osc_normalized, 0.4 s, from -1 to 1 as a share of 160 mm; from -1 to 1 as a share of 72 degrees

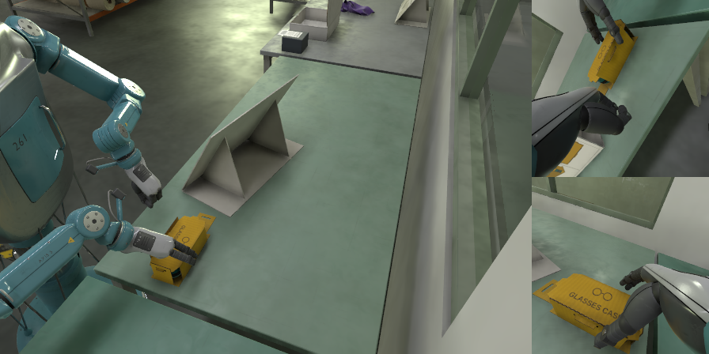R 466 -178 63, 16 42 -89, 93 -37 0, 96, tips 15 -9 124, 21 103 125, 4 103 125. L 371 26 37, -7 28 -96, -81 55 22, 0, tips 34 -65 102, 21 -42 63, 6 -41 64. Base. Camera 672 -751 799, 3 75 -66, 100 -3 1

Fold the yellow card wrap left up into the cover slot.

[0.008, 0.012, -0.073, 0.000, 0.000, 0.000, -0.78, 0.002, 0.002, 0.000, 0.000, -0.001, 0.000, 0.000, -0.010, 0.000, 0.000, 0.000, 0.000, 0.000, 0.000, 0.000, 1.00, 0.000, 0.000, 0.000, 0.000, 0.000, 0.000, 0.000, 0.000, 0.000, 0.000, 0.000, 0.000]
